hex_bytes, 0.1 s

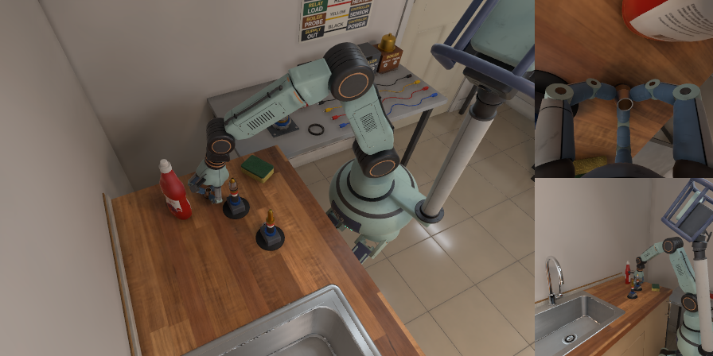R -189 823 636, -26 97 0, -50 -13 86, 20, tips 0 -19 132, 15 9 131, -15 8 132. Base. Camera 834, 0 76 65, 100 0 0

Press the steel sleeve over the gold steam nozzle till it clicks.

800800800800800800F73800800800800800800800800800800800800
